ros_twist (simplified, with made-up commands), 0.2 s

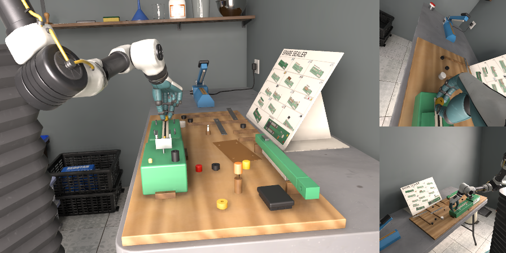R 406 -351 89, 0 1 -100, 100 0 0, 10, tips 16 35 124, 24 61 125, 6 59 125, -10 40 59, -21 40 54. Base. Camera -435 -810 315, 88 39 -27, 40 -92 -5

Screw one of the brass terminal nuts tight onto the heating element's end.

twist: {linear: {x: 0.003, y: 0.002, z: 0.000}, angular: {x: -0.01, y: 0.00, z: -1.88}}
gripper: {position: 0.000}
thumb: {thumb_x: 0.005, thumb_y: 0.035, thumb_z: -0.025}
index: {index_x: -0.002, index_y: -0.021, index_z: -0.010}
middle: {middle_x: -0.002, middle_y: -0.018, middle_z: -0.014}
ring: {ring_x: 0.000, ring_y: 0.004, ring_z: -0.007}
little: {little_x: -0.001, little_y: 0.004, little_z: -0.005}
cmd_vel: {linear: {x: 0.000, y: 0.000}, angular: {z: 0.00}}
